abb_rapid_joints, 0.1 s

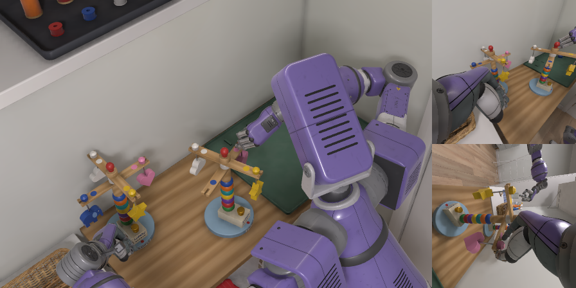R joints 110 77 -78 138 86 -39 -47, 430 -127 262, 72 12 -69, -13 99 3, 17, tips 15 23 125, 15 67 126, 6 43 69, -10 41 61. L joints 92 86 -57 98 126 -73 -9, 422 323 267, -25 -43 -87, -87 50 0, 0, tips 21 -44 81, 18 -47 124, 6 -44 74, -10 -40 66. Torso joints 460. Base. Camera -219 680 1344, 47 -50 -72, -77 -63 -6
T_ROB_R: MoveAbsJ [110.0,76.9,-78.4,138.4,86.5,-39.2,-47.4], vmax, fine, tool0;
T_ROB_R: g_MoveTo 17.3;
T_ROB_R: Set_thumb [14.9,23.0,124.6];
T_ROB_R: Set_index [14.8,67.0,125.9];
T_ROB_R: Set_middle [6.4,43.5,68.8];
T_ROB_R: Set_ring [-10.0,41.0,61.1];
T_ROB_L: MoveAbsJ [92.5,85.6,-57.2,98.4,126.2,-73.3,-8.6], vmax, fine, tool0;
T_ROB_L: g_MoveTo 0.0;
T_ROB_L: Set_thumb [21.0,-43.6,80.6];
T_ROB_L: Set_index [17.7,-47.3,124.4];
T_ROB_L: Set_middle [6.1,-43.9,74.3];
T_ROB_L: Set_ring [-10.2,-40.3,66.1];
Set_torso [459.9];
Set_base [0.0,0.0,0.0];

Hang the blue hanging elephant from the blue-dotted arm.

T_ROB_R: g_MoveTo 21.6;
T_ROB_R: Set_thumb [14.9,21.6,124.1];
T_ROB_R: Set_index [14.8,71.4,125.5];
T_ROB_R: Set_middle [6.4,43.5,70.7];
T_ROB_R: Set_ring [-10.0,40.1,64.7];
T_ROB_L: Set_thumb [21.0,-43.7,80.7];
T_ROB_L: Set_index [17.3,-48.0,124.2];
T_ROB_L: Set_middle [6.1,-43.9,74.2];
T_ROB_L: Set_ring [-10.2,-40.3,66.0];
Set_base [-0.1,0.0,0.0];
